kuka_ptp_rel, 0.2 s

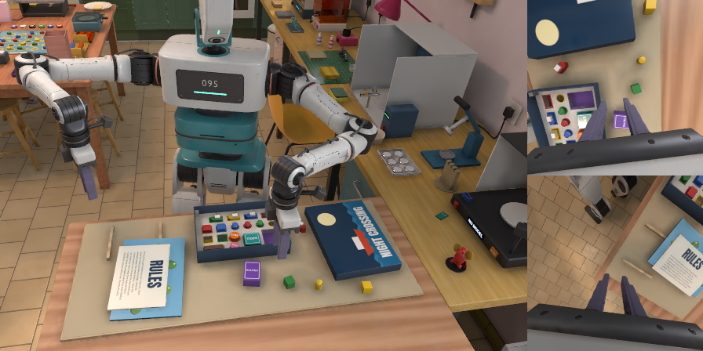R joints 105 60 -99 109 -82 91 -81, 431 -290 151, 0 0 -100, 78 63 0, 28. L joints 79 43 -76 87 82 -97 -30, 517 252 91, -1 0 -100, 95 30 -1, 38. Torso joints 353. Base. Camera 1299 240 931, -79 -4 -61, -9 99 5

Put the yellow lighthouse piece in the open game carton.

R: PTP_REL {A1 -0.01, A2 -0.01, A3 0.00, A4 -0.06, A5 0.01, A6 0.01, A7 -0.04}
L: PTP_REL {A1 0.41, A2 1.75, A3 -0.23, A4 -8.19, A5 -0.32, A6 1.44, A7 -9.35}
